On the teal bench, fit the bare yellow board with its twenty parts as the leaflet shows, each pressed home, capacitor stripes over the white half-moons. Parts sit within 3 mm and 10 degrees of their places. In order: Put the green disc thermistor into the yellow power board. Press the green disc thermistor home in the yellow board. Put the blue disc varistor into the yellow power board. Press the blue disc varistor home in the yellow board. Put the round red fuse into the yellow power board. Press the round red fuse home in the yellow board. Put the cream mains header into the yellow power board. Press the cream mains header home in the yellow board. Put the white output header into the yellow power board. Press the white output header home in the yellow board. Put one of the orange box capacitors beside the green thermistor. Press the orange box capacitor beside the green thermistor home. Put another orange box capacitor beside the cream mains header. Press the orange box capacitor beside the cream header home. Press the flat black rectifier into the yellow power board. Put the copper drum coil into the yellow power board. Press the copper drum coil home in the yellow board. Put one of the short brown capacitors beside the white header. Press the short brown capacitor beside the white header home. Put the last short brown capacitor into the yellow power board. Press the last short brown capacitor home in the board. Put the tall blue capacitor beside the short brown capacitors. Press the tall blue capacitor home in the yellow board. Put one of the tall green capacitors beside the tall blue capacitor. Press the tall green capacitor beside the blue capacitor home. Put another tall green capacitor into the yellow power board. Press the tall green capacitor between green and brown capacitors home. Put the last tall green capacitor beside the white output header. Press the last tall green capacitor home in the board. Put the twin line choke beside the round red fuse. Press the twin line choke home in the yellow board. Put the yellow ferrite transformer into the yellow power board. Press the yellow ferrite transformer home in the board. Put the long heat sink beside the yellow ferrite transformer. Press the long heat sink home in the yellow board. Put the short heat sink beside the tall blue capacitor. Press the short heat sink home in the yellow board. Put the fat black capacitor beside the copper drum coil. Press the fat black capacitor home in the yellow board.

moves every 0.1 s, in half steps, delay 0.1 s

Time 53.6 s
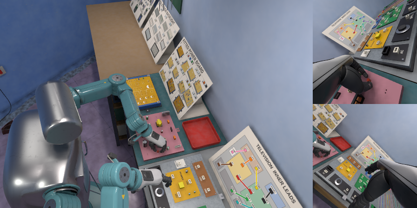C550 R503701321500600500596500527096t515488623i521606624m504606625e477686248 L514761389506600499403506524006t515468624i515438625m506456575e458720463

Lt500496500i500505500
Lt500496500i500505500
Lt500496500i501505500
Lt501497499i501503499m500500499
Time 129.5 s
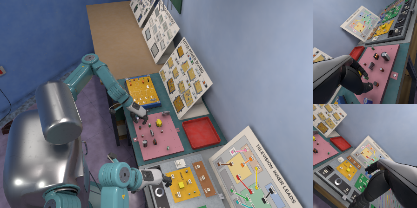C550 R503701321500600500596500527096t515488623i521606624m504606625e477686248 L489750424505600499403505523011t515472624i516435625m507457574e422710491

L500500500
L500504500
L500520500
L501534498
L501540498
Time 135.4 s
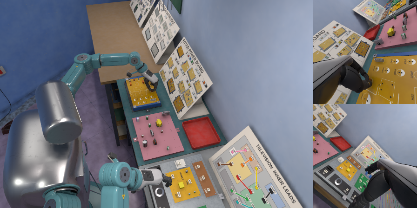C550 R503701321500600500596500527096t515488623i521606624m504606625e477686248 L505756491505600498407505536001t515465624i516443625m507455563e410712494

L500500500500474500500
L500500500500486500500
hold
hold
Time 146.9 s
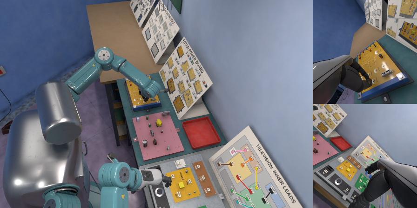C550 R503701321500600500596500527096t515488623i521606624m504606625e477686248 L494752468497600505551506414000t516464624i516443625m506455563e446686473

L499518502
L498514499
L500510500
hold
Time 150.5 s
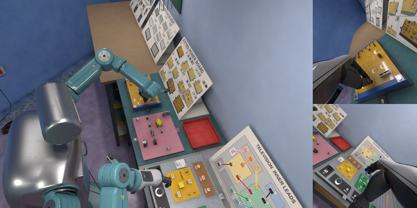C550 R503701320500600500596500527096t515488623i521606624m504606625e477686248 L494754469499600504551504414000t515459624i517449626m506456567e446687473

Lm500500497
L499522502
L499512502
L500498500499502502500m500499499
L503486493499514502500t501495498i501506498m500500501
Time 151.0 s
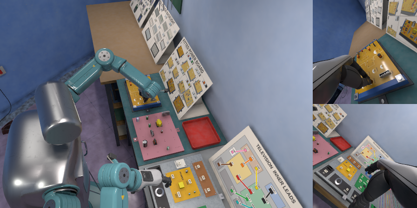C550 R503701320500600500596500527096t515488623i521606624m504606625e477686248 L494754469499600504551504414000t515459624i517449626m507456564e446687474

L507478483500530500500t500505499i499494500m500500506e493478495
L512478470500550500500t500511500i498489500m500499508e490476498
L518486462500566500500t500511500i498485501m500499507e489480500
L521494459500574500500i499490500m500500505e485482505
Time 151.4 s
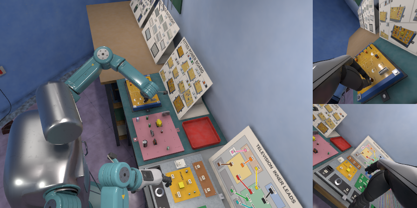C550 R503701321500600500596500527096t515488623i521606624m504606625e477686249 L496751465499600504532504405000t515463624i516445625m507456569e445684473

L519498458500576500500
L519498458500576500500
L519500458500574500500
L521500459500574500500e475498518
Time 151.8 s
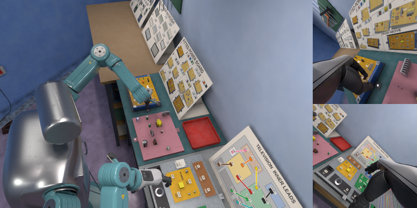C550 R503701321500600500596500527096t515488623i521606624m504606625e477685248 L500750456501600505478505403010t515471624i515436625m507456574e441681475

L519500458498574499500e473498519
L519500458498574499500e472502521
L518500460498574499500e471508523
L518502460500576500500e474512522
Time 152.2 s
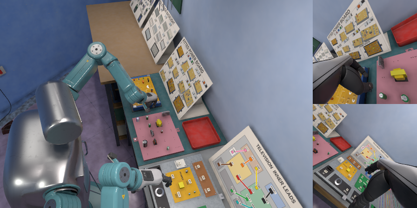C550 R503701321500600500596500527096t515488623i521606624m504606625e477685248 L505749447503600504431505428010t515471624i515436625m507456574e437681478

L521502459498576499500e477514519
L521500459498574499500e480514518
L520500461498574499500e487512512
L523500460498574499500
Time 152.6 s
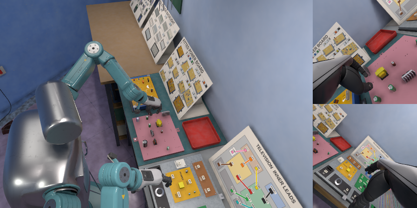C550 R503701321500600500596500527096t515488623i521606624m504606625e477686248 L509750439504600502403505475010t515471624i515436625m507456574e432684482

L521500459497574501500
L520502461497576501500
L522500462498576499500
L525500460498574499500
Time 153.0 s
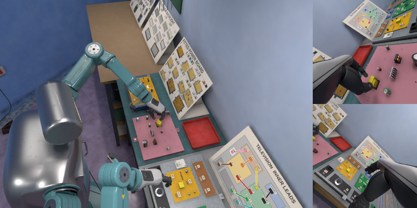C550 R503701321500600500596500527096t515488623i521606624m504606625e477686248 L513750430504600499405504530010t515471624i515436625m507456574e433686482

L523500460498574499500
L520504461498574499500
L517504464499566497500
L510504476499542497500e532524481
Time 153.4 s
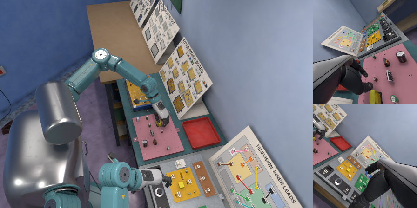C550 R503701321500600500596500527096t515488623i521606624m504606625e477686248 L518750422503600496433505574010t515471624i515436625m507456574e441694479

L504502491
hold
L500500500500500500500
hold
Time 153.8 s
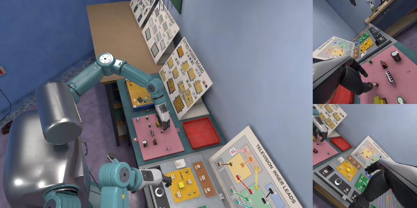C550 R503701321500600500596500527096t515488623i521606624m504606625e477686248 L519750418503600495448506585010t515471624i515436625m507456574e445697477

hold
L500518500
L500536500
L499544502
L499538502
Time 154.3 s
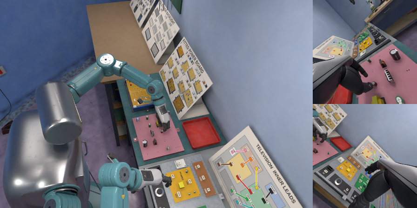C550 R503701321500600500596500527096t515488623i521606624m504606625e477686248 L519754418503600495448506585010t515471624i515436625m507456574e446699477

L500528500
L500522500
hold
hold
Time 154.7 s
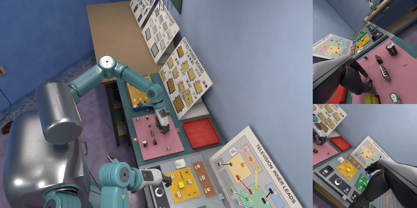C550 R503701321500600500596500527096t515488623i521606624m504606625e477686248 L519760418503600495448506585010t515471624i515436625m507456574e446702477

L500500500
Lt500495500i500505500
hold
Li500505500
Lt500496500i501505500
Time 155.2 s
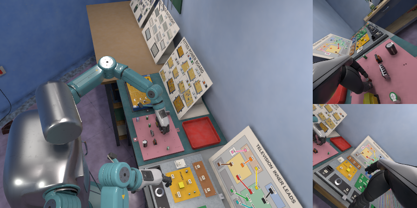C550 R503701321500600500596500527096t515488623i521606624m504606625e477686248 L519761418503600495448506585006t515468624i515439625m507456574e446703477

Lt500496500i501505500
Lt500501500i500502500
Lt501496498i501505498
Lt501491497i501510496m500500497
Lt501486495i502512495
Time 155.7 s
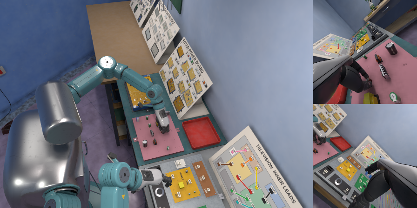C550 R503701321500600500596500527096t515488623i521606624m504606625e477686248 L519761418503600495448506585002t515467624i516442626m507456574e446702477

Lt501487496m500500497
L500496500m500500497
L500488500m500500497
L500474500m500500497e501484498
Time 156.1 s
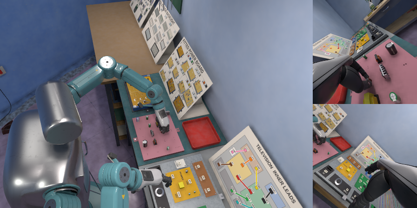C550 R503701321500600500596500527096t515488623i521606624m504606625e477686248 L519761418503600495448506585000t515465624i516444625m507456570e446702477

L500458500e499472497
L500460500m500500497e499476497
L500480500e501490498
hold
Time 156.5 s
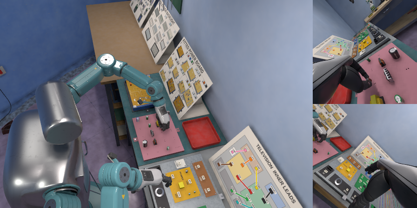C550 R503701321500600500596500527096t515488623i521606624m504606625e477686248 L519753419503600495448506585000t515465624i516444625m507456567e446698477

Lm500500497
hold
L497498501500496500500
L492488510500480500500
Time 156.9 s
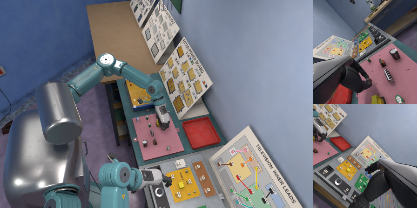C550 R503701321500600500596500527096t515488623i521606624m504606625e477686248 L519753419503600495448506585000t515465624i516444625m507456564e446698477

L487478521500460500500
L479480530500444500500
L475488535500434500500
L472492536499428502500
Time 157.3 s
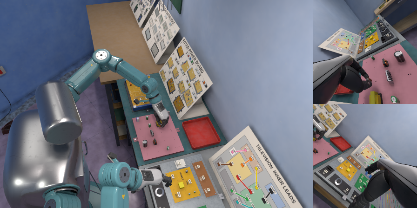C550 R503701321500600500596500527096t515488623i521606624m504606625e477686248 L517750422504600497428505569000t515465624i516444625m507456563e439692480

L472494536499428502500e462448504
L474498537500428500500e473468502
L474498537500426500500e481484503
L476498538500426500500e491490501
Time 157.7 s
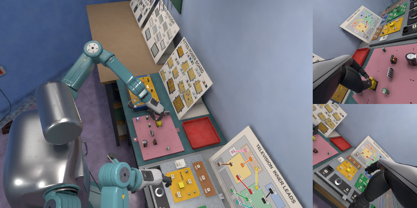C550 R503701321500600500596500527096t515488623i521606624m504606625e477686248 L511749430505600499403505525000t515465624i516444625m507456563e431682482

L476498538500426500500e500488496
L474500537500426500500e509486489
L474500537502426501500
L476500538502428501500
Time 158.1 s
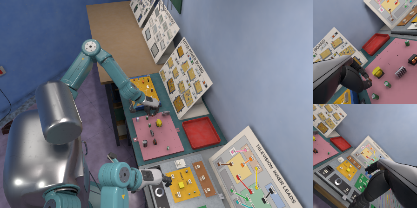C550 R503701321500600500596500527096t515488623i521606624m504606625e477686248 L505749438505600501404505472000t515465624i516444625m507456563e430680482

L475502535500428500500
L475502535499426502500e527486476
L474500537501426503500e527486476
L476500538501426503500e527490476
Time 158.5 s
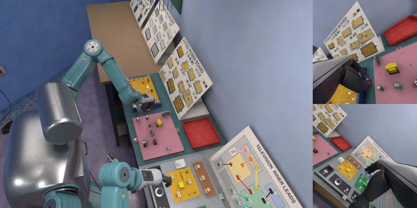C550 R503701321500600500596500527096t515488623i521606624m504606625e477686248 L500749446505600503431505428000t515465624i516444625m507456563e434678478

L474502537501426503500
L474502537501426503500
L475500535499428502500
L475502535499428502500e514504493
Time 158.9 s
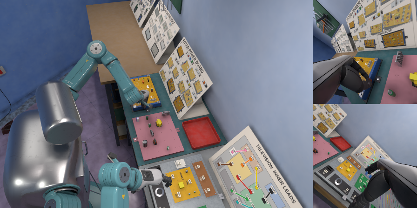C550 R503701321500600500596500527096t515488623i521606624m504606625e477686248 L494749454502600505478506403000t515465624i516444625m507456563e439677475

L474504537500428500500e514506493
L474508537502428501500e512512496
L477512536501430503500e508514501
L482520527499448502500
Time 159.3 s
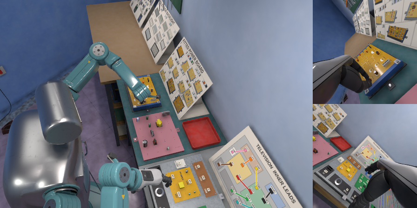C550 R503701321500600500596500527096t515488623i521606624m504606625e477686248 L489749462499600505530505405000t515465624i516444625m507456563e441679474

L489526517500468500500
L493528508502484501500t503487496m500499499
L498520504
L500514500500500500500
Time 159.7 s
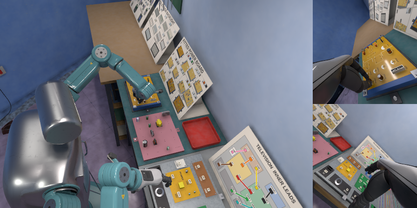C550 R503701321500600500596500527096t515488623i521606624m504606625e477686248 L486754466497600505555505417001t515465624i516443625m507455563e443683474

L500510500
hold
hold
hold
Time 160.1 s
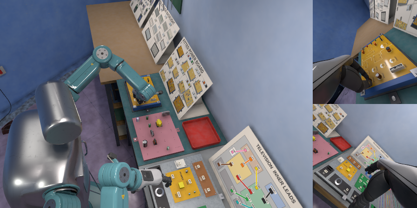C550 R503701321500600500596500527096t515488623i521606624m504606625e477686248 L486756466497600505555506417001t516465624i516443625m507455562e443684474

Lt500491497i501508497
Lt500497499i500503499
L500500500t500501500i500499500
Lt500501500i500499500
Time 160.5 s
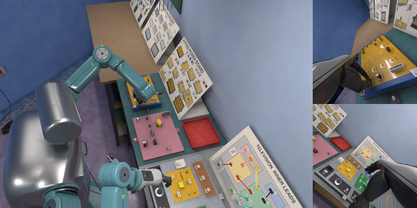C550 R503701321500600500596500527096t515488623i521606624m504606625e477686248 L486756466497600505555505417001t516465624i516443625m507455562e443684474

Lt501502500i500498500
hold
Lt500502500
Li500498500m500500501
L500498500m500501505
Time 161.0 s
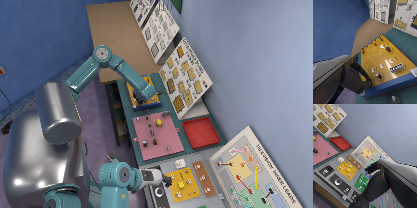C550 R503701321500600500596500527096t515488623i521606624m504606625e477686248 L486756466497600505555505417006t516468624i516440625m507455562e443684474

L500486500498504499500t499501500i499498500m500501504
L501474503498508499500t499498500i500502500m499501510
L501478503t499496500i500504500
L500492500500504500500
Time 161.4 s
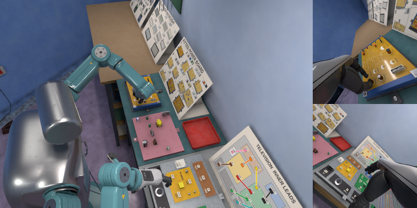C550 R503701321500600500596500527096t515488623i521606624m504606625e477686248 L486753466498600504552505415005t516468624i516439625m506456570e442682475

Lt500496500i501504500
Lt500497500i501504500m500500501
Lt500497500i500504500
Lt500497500i500504500
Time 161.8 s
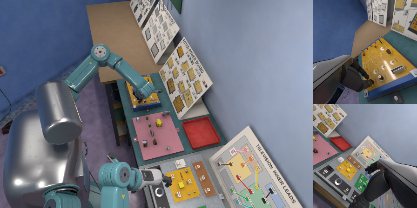C550 R503701321500600500596500527096t515488623i521606624m504606625e477686248 L486753466498600504551505414000t515463624i517444625m506456574e441682475

Lt500497500i500504500
Lt500497500
L500506500t499496501
L500514500
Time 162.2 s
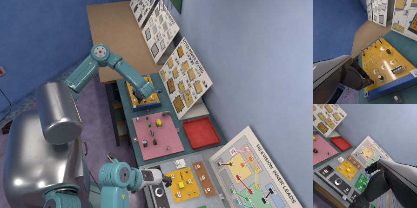C550 R503701321500600500596500527096t515488623i521606624m504606625e477686248 L486753466498600504551505414000t515461624i516447626m506456574e441682475

L500516500t500496498i501506498m500500499
L500518500t501492497i502510497m500500497
L499522502t501490495i502513495
L499524502m500500497
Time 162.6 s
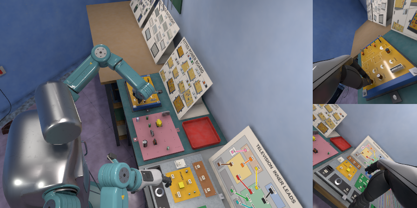C550 R503701320500600500596500527096t515488623i521606624m504606625e477685248 L486754466498600504551505414000t515459624i517448626m506456572e442683475

L499524502m500500497
Lt502490497m500500497
hold
Lm500500497
hold
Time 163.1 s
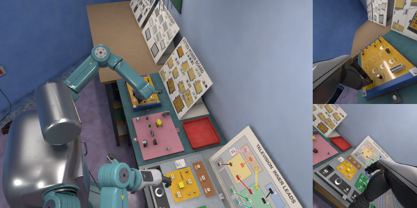C550 R503701320500600500596500527096t515488623i521606624m504606625e477686248 L486754466498600505551505414000t514458624i517448626m506456568e442683475

L499518502m500500497
L499506502
L499490497499504502500t502492498i502510497
L498474488500510500500t501501499i500500499m500500503
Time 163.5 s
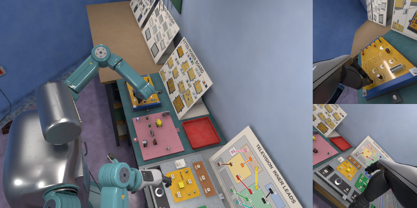C550 R503701321500600500596500527096t515488623i521606624m504606625e477686248 L486754466498600504551505414000t515459624i517449625m506456565e442683475

L499468465500526500500t501511500i499488500m500501507e496472490
L499474433500550500500t500514500i498485500m500501508e503470482
L499484411500568500500i498483500m500500506e509474478
L498492404500574500500i499492499m500500502e512476475
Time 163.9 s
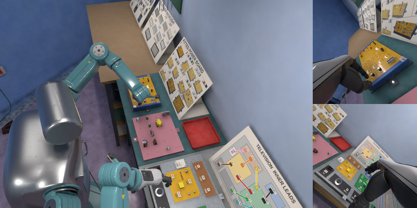C550 R503701321500600500596500527096t515488623i521606624m504606625e477686248 L486748456499600505527505404007t515469624i516438626m506457573e441678473

L496500410499568502500i500497500m500499501
L497500423499558502500
L500500448498540499500
L501500477498518499500
